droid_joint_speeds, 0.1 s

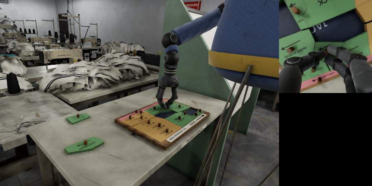R joints 71 57 -108 122 -64 -25 91, 503 -304 42, 0 4 -100, 52 85 3, 1, tips 0 -12 176, 15 14 178, -15 8 177. Torso joints 901. Base. Camera 47 505 427, 59 -73 -33, -76 -64 5

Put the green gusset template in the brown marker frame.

[0.00, 0.00, 0.00, 0.00, 0.00, 0.00, 0.00, 1.00, 0.000, -0.020, 0.000, 0.000, 0.020, 0.010, 0.000, 0.000, 0.000, 0.000, 0.000, 0.000, 0.00]
